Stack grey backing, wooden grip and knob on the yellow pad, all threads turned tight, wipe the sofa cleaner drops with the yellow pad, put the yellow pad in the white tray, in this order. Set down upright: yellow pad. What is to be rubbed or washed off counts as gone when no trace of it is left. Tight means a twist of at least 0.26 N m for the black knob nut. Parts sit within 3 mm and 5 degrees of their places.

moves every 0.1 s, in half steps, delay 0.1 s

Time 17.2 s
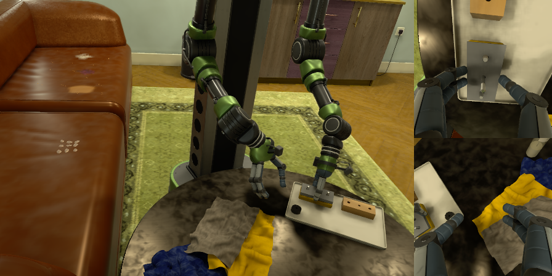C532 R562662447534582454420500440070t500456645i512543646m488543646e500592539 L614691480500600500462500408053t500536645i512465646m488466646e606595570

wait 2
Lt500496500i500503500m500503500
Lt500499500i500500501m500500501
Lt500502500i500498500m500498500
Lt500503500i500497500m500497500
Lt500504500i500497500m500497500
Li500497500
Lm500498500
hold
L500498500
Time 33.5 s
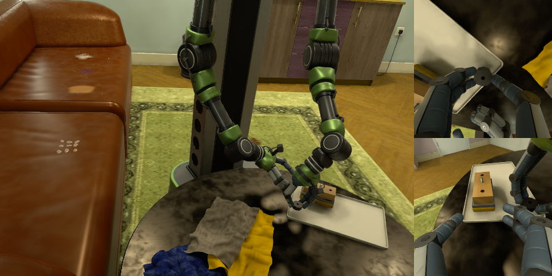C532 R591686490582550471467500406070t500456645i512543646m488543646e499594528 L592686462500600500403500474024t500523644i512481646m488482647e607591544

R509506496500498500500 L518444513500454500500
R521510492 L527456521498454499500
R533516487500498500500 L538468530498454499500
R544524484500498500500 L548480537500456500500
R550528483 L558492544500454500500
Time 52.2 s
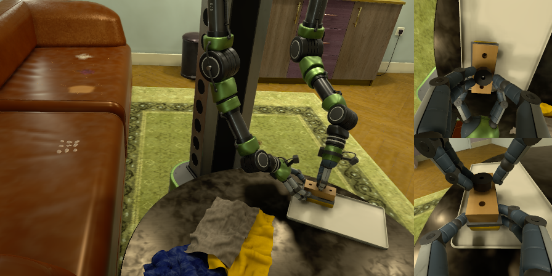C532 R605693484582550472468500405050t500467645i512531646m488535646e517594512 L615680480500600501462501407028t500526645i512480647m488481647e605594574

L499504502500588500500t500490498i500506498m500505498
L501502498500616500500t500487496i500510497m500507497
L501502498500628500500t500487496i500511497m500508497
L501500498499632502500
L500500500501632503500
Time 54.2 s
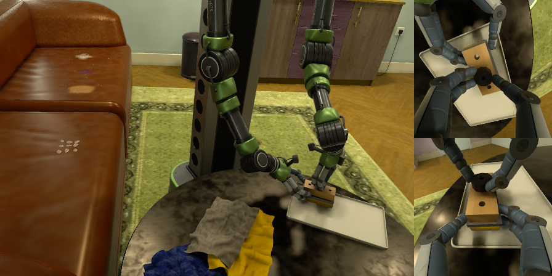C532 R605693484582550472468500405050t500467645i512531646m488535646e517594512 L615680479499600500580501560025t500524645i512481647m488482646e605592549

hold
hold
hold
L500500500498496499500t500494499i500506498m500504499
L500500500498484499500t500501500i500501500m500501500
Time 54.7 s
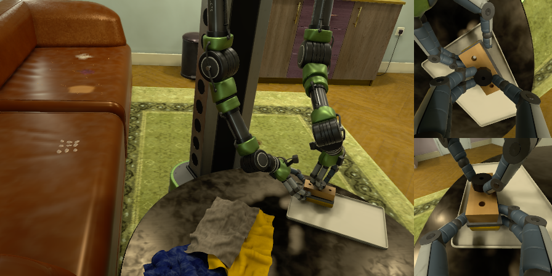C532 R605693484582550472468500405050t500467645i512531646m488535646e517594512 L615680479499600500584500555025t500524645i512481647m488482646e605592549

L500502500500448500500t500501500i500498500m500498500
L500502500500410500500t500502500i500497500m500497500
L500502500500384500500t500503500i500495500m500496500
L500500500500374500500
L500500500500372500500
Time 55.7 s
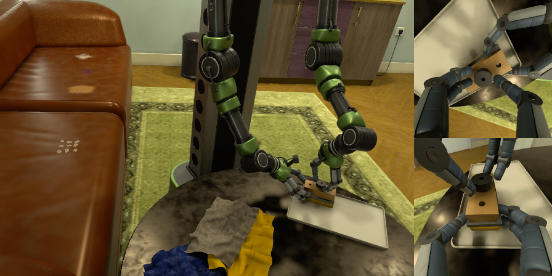C532 R605693484582550473468500405050t500467645i512531646m488535646e517594512 L615680479501600499435501576037t500527645i512473647m488474646e611591543

L501502503500370500500
L501500503499368502500
L501502503499368502500
L498502503499368502500
L499502502500370500500
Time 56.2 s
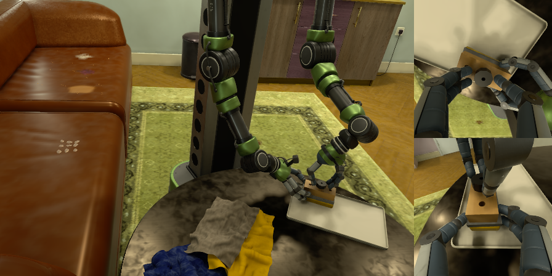C532 R605693484582550472468500405050t500467645i512531646m488535646e517594512 L616680479500600500401500484038t500528645i512473647m488473646e609594559

L498502503498370499500t500497500i500505499m500504500
L499502502498374499500t500496500
L498502503498382499500t500496500i500505500m500505500
L498500499498414499500t500496500i500504500m500505500
L498500499498448499500t500501500i500504500m500504500
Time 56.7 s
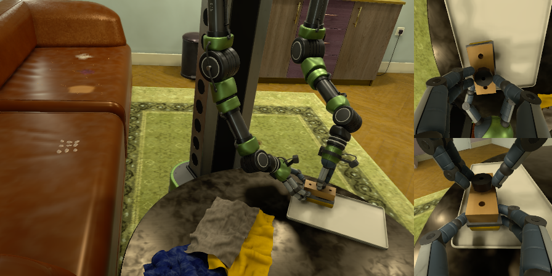C532 R605693484582550472468500405050t500467645i512531646m488535646e517594512 L615680480500600501454501411030t500525645i512478646m488478646e605594573

L500502500498480499500i500505500m500505500
L499502502498506499500i500499500m500505500
L499502502498548499500t500497499i500501499m500501499
L500502500500588500500t500491498i500504498m500504498
L501502498500616500500t500489497i500506498m500505498
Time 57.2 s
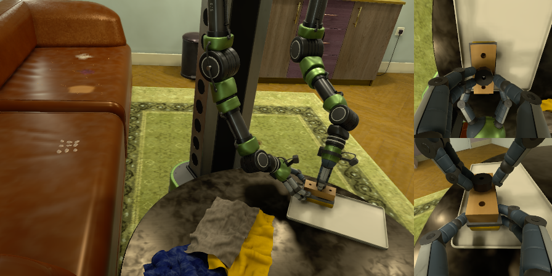C532 R605693484582550472468500405050t500467645i512531646m488535646e517594512 L615680480501600501440501420027t500525645i512480646m488481646e605595572

L501502498500628500500t500489497i500507498m500506498
L500502500499632502500t500489497i500508498m500508498
L500502500501632503500i500509497m500509497
L500502500502632501500
L498500499502632501500
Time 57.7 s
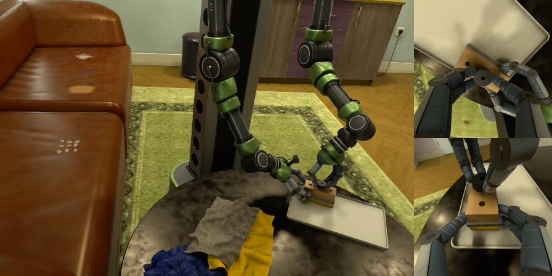C532 R605693484582550472468500405050t500467645i512531646m488535646e517594512 L616680480501600499400501508025t500523645i512480646m488482646e610593555

L498500499503632499500t500489497
L498500499503632499500
L498502499503632499500
L498502499503632499500
L497500501501632498500
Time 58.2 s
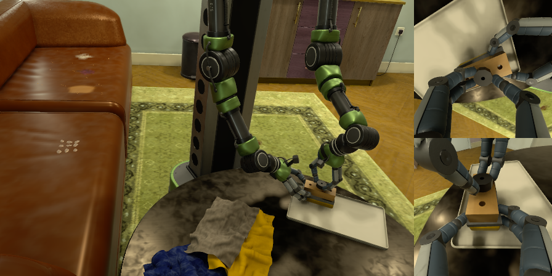C532 R605693484582550472468500405050t500467645i512532646m488535646e517594512 L615681479500600499455501589025t500523645i512480646m488482646e611590542

L497500501501632498500
L497502501501632498500
L497502501501632498500
L497502501501630498500
L497500501501622498500
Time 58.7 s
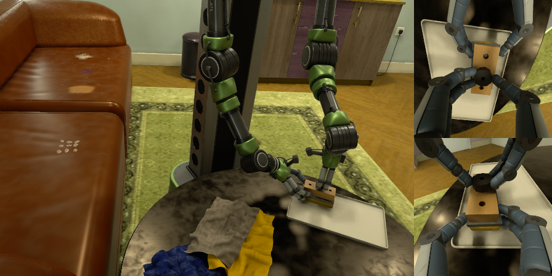C532 R605693484582550472468500405050t500467645i512532646m488535646e517594512 L615681479499600499553501585025t500523645i512480646m488482646e606591544

L499500502501592498500
L499500502499556497500
L500502500498526499500
hold
hold
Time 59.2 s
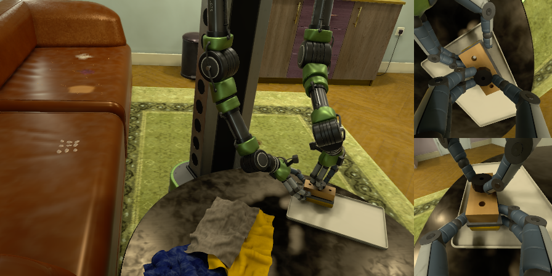C532 R605693484582550472468500405050t500467645i512531646m488535646e517594512 L615681479499600500584501554025t500523645i512480646m488482646e605592549

L499500502
Lt500493498i500506499m500505499
hold
Lt500494499i500505499m500504499
L498502499500494500500t500498499i500502499m500502499
L498502499500486500500t500501500i500500499m500500499
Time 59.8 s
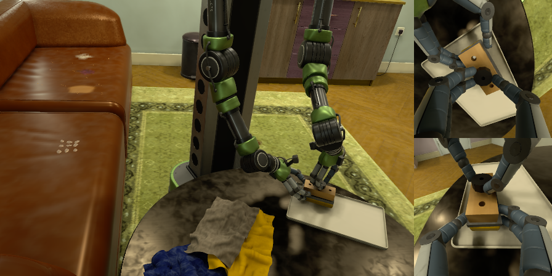C532 R605693484582550472468500405050t500467645i512531646m488535646e517594512 L615680479499600500584501555026t500524645i512480646m488481646e605592549

L500502500500462500500t500502500i500498500m500498500
L499502502500434500500t500503500i500496500m500497500
L500502500500406500500m500497500
L500500500500386500500
L502500501500374500500
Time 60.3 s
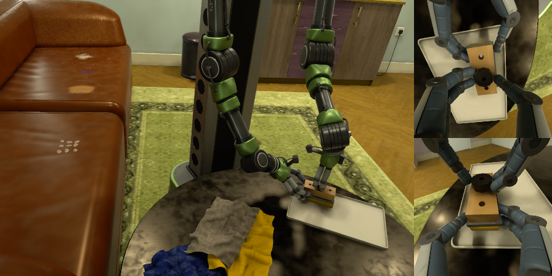C532 R605693484582550472468500405050t500467645i512531646m488535646e517594512 L615681479500600499543501590033t500528645i512477646m488478646e606591543

L502500501502370501500t500499500i500498500m500496500
L502502501502370501500i500497500
L502502501502370501500t500500501
L501502503500368500500t500501500m500498500
L501502503500368500500t500501500
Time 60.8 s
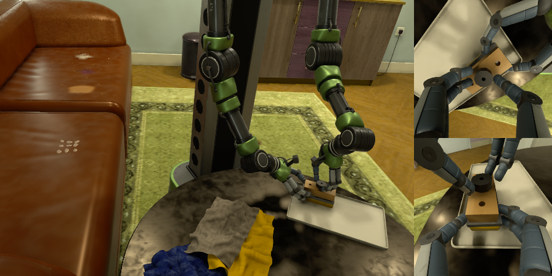C532 R605693484582550472468500405050t500467645i512531646m488535646e517594512 L615681479501600499445501583036t500528646i512474646m488474646e611590542

L501500503500370500500i500499501
L501502503499370502500
L499502502499370502500
L499502502499368502500
L499502502500368500500
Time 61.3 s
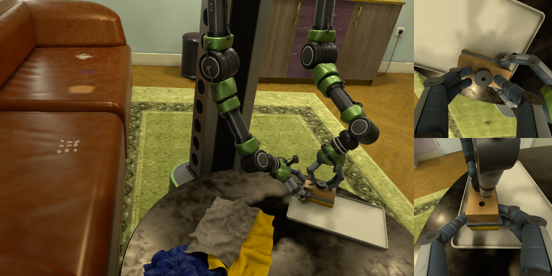C532 R605693484582550472468500405050t500467645i512531646m488535646e517594512 L615680479501600500400501496038t500528645i512473647m488473646e610594557

L498502503500372500500
L498502503498386499500
L499500502498406499500
L500500500498434499500
L500502500497460501500
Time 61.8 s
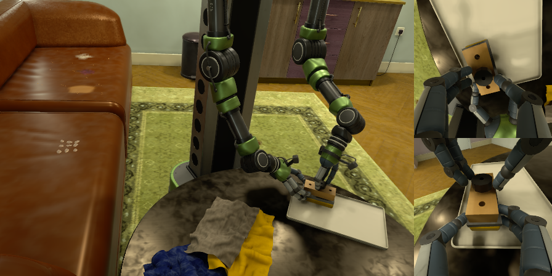C532 R605693484582550472468500405050t500467645i512531646m488535646e517594512 L615680480500600501436501423038t500528645i512473647m488473646e606595570

L499502502498480499500
hold
hold
Lt500496500i500505499m500503500
Lt500489500i500511499m500510500
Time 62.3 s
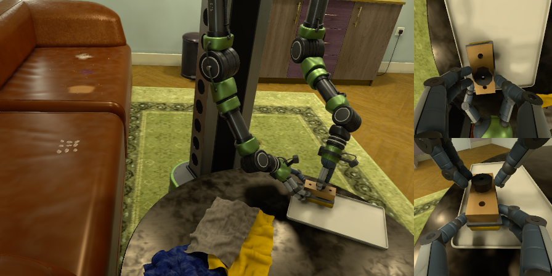C532 R605693484582550472468500405050t500467645i512531646m488535646e517594512 L615680480500600500443500418037t500528645i512473647m488474646e605595572

Lt500493498i500506498m500505499
Lt500485494i500512496m500511496
Lt500476488i500518493m500517493
L500502500t500474488i500520493m500518494
L500500500500504500500t500474488i500521492m500519493
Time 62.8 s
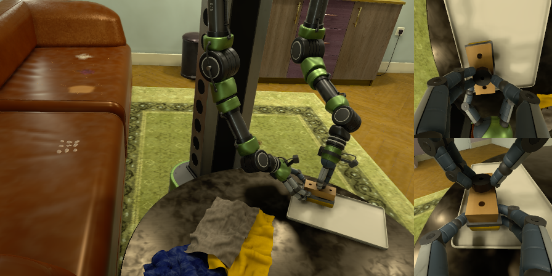C532 R605693484582550473468500405050t500467645i512531646m488535646e517594512 L615681480500600501443501418024t500521644i512479645m488480645e605595572

L500500500500516500500
L500500500500534500500t500480492i500517494m500514495
L500502500500564500500t500483494i500515496m500512497
L500502500500594500500t500480492i500517494m500514495
L500502500499616502500t500477490i500519493m500517494
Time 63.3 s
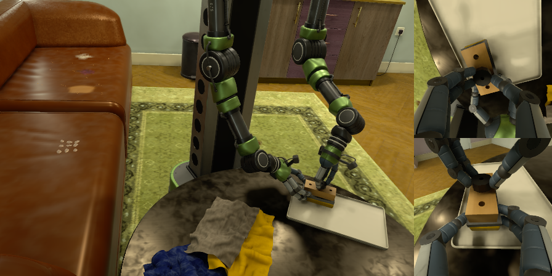C532 R605693484582550472468500405050t500467645i512531646m488535646e517594512 L615681480501600501418501443024t500522644i512479646m488480645e607594567

L500502500499626502500t500474489i500521492m500519493
L500500500499630502500
L500500500502632501500
Rt500513498i500493500m500485497 L501500498502632501500t500475489i500521492
Ri500493499 L499500497502632501500
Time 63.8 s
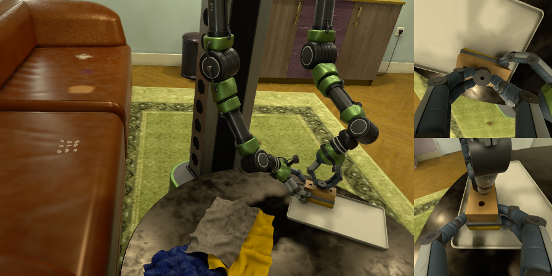C532 R605693484582550472468500405050t500466645i512531646m488536646e517594512 L616681480501600499408501538023t500521644i512480645m488481645e611592550

Rt500514497 L498502499502634501500
L498502499502634501500
L498500499503628499500
L496500500503620499500i500523491m500515494
L494500499500596500500i500526490m500511496
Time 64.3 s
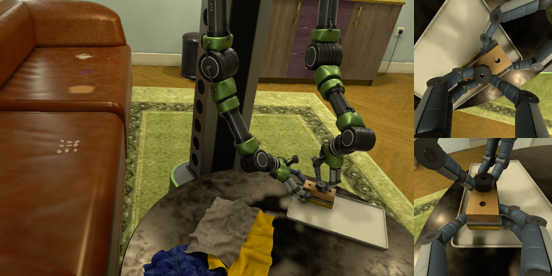C532 R604693484582550472467500406051t500467645i512533646m488537646e516594513 L616680479500600499481501598020t500519643i512477646m488487643e609590540

Ri500489499m500483497 L494502499502570501500t500477490i500527489m500508497
Rt500513497i500488498m500482496 L493504500502540501500t500477490i500531488m500503500
Rt500514497i500487498m500481496
Lt500480491i500530488m500506497
hold
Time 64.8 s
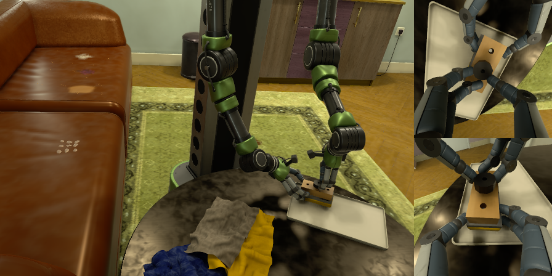C532 R604693484582550472467500406050t500467645i512533646m488537646e516594513 L616680479500600500512500599011t500515642i512477646m488495641e608590540

Lt500483493i500528489m500504498
Lt500488496i500521493m500500501
Lt500496499i500508498
Lt500501500i500499500m500497501
L495506501t500501499i500498500m500496500
Lt500502499i500497500m500495500
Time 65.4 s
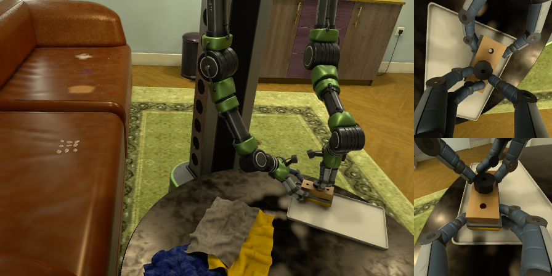C532 R604693484582550472467500405050t500467645i512533646m488537646e516594513 L616680479500600500513500599015t500518643i512475646m488496640e608590540

Lt500503500i500496500m500495501
Lt500513502i500489500m500478505
Lt500516502i500491500m500471506
Lt500513502i500496500m500468505
Lt500505501i500501500m500482502
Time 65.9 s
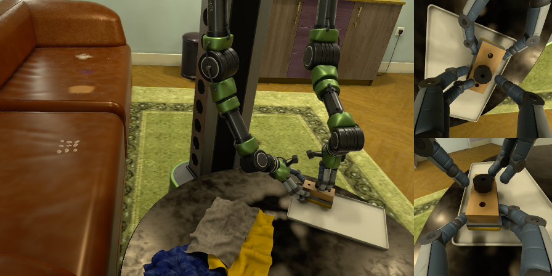C532 R605693484582550472468500405050t500467645i512532647m488537646e517594512 L615680479499600500513500599049t500534645i512465647m488469646e608590540

Ri500490498m500483497 L499502502m500497501
Lt500499500m500504500
Lt500499500m500505500
hold
hold
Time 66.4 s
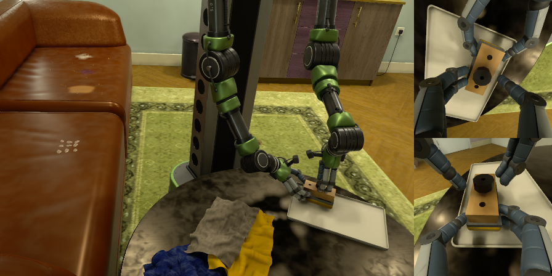C532 R605693484582550472468500405050t500467645i512532647m488537646e517594512 L615680479499600500513500599049t500534646i512467647m488467646e608590540

hold
L500506500
L500510500498502499500t500496500i500504500m500504500
L500508500498510499500t500495500i500505500m500505500
L500506500500518500500t500495500i500505500m500505500
L500502500500516500500m500502500
Lt500490498i500507499m500507499
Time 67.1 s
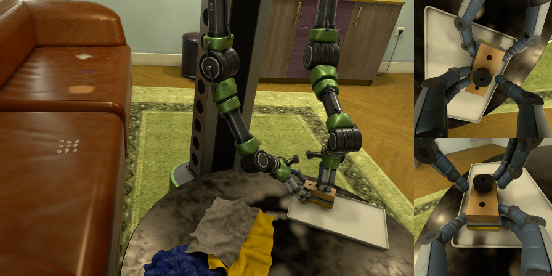C532 R605693484582550472468500405050t500467645i512532647m488537646e517594512 L615682479499600500520500598040t500529646i512472647m488472647e608590540

Lt500499500i500501500m500501500
Lt500497500i500503500m500503500
Lt500497501i500504501m500504501
Lm500504500
Lt500495500i500505500m500505500
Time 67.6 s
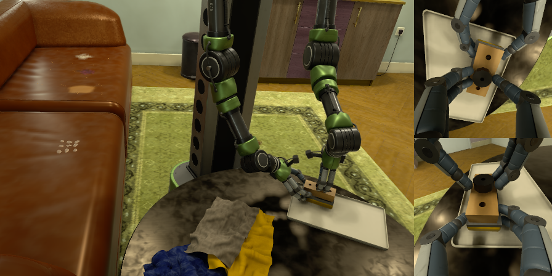C532 R605693484582550472468500405050t500467645i512532647m488537646e517594512 L615681479500600500522500598030t500523646i512477647m488476647e607590540

Lt500501500i500501500m500505500
Lm500502500
Lt500488496i500510497m500507498
Lt500476490i500518493m500515494
Lt500469485i500524490m500522491
L500502500500506500500t500471486
Rt500513498 L500502500500514500500t500472487
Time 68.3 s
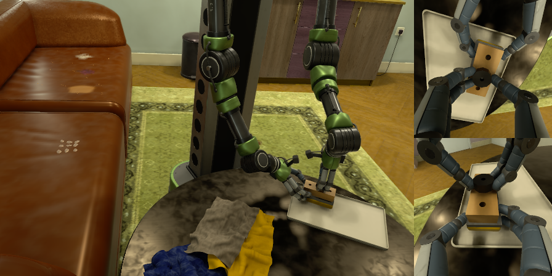C532 R605693484582550473468500405050t500467645i512532647m488537646e517594512 L615682479500600500522500597023t500520644i512479647m488480646e607590540

L500500500500518500500m500522491
L500500500500520500500
L499500502500520500500
Rt500514497m500485498 L499500502500520500500
L498502499500514500500
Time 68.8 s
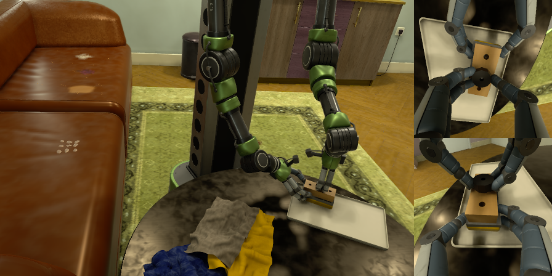C532 R605693484582550472468500405051t500466646i512531646m488536646e517594512 L615682479499600500536500593023t500520644i512479647m488480646e607590541

L500502500
hold
hold
L499500502500510500500
L499500502500516500500
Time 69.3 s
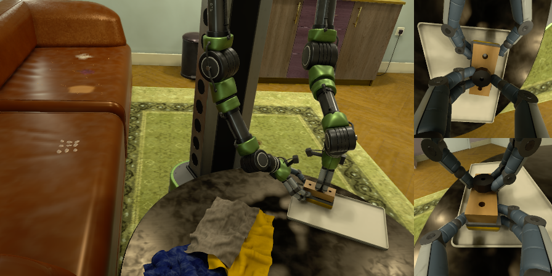C532 R605693484582550472467500405051t500466646i512531646m488536646e517594512 L615682479499600500540500592023t500520644i512479647m488480646e607590541

L497500501500516500500
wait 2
L500502500
hold
Lt500479491i500519493m500516494
Lt500493497i500507498m500505498
Lt500501500i500499500m500499500
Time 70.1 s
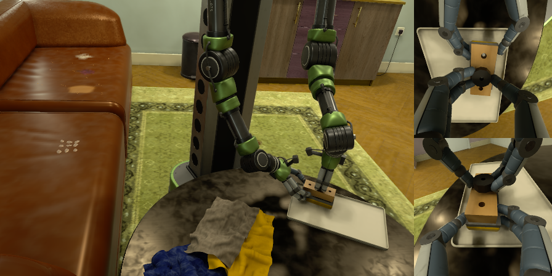C532 R605693484582550472467500406051t500466646i512532646m488536646e516594512 L615682479499600500546500589023t500520644i512478647m488481646e606590542

Lt500502500i500498500m500498500
Lt500503500i500497500m500497500
Lt500503500i500496500m500496500
Lt500511500i500491500m500489500
hold
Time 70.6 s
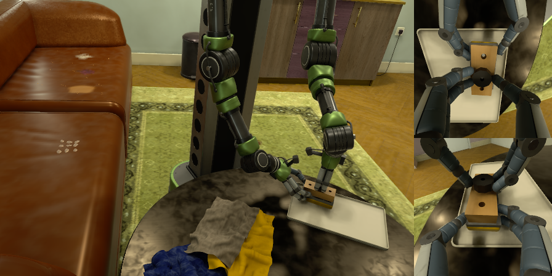C532 R605693484582550472468500405051t500466646i512531646m488536646e517594512 L615681479499600500546500589032t500525645i512474647m488476646e606590542

Lt500507501m500493500
hold
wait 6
L499500502
Lt500495500i500505500m500504500
L499500502500494500500m500505500
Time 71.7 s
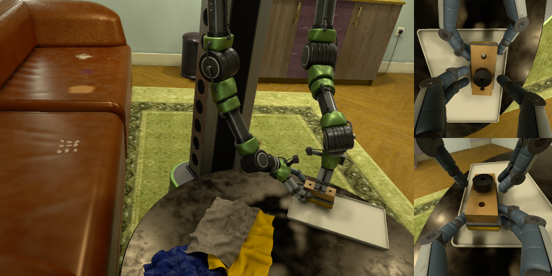C532 R605693484582550472468500405051t500466645i512531646m488536646e517594512 L615681479499600500547500589047t500533646i512468647m488468646e606590542

L499502502500488500500t500495500i500505500
L499502502500476500500t500494498i500505499m500504499
L500502500500468500500t500499500i500502500m500501500
L500502500500468500500
L500502500500474500500i500499500
